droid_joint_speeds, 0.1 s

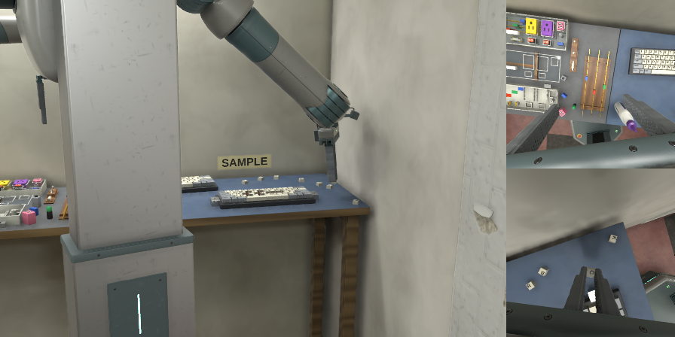R joints -15 46 32 79 40 -91 102, 285 -775 869, -7 -9 -99, -74 67 -1, 16. L joints 77 14 -87 96 77 -91 81, 569 -18 1073, 0 0 -100, 0 -100 0, 128. Torso joints 916. Base. Camera -1197 267 1334, 87 -44 -24, -45 -89 0

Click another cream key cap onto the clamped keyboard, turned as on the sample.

[-0.37, 0.13, -0.17, 0.38, 0.47, 0.25, -1.35, 0.92, 0.00, 0.00, 0.00, -0.01, 0.00, 0.00, -0.01, 0.00, 0.002, 0.000, 0.000, 0.00]
